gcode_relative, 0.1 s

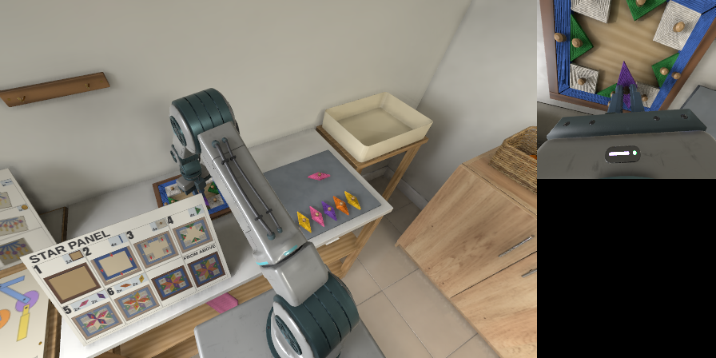R 623 109 57, 0 0 -100, 41 -91 0, 11. Base. Camera -6 117 798, 60 -28 -75, -43 -90 0

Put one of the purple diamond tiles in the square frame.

G91 G1 X0.0 Y0.0 Z-6.0 A0.0 B0.0 C-0.3 S0.5
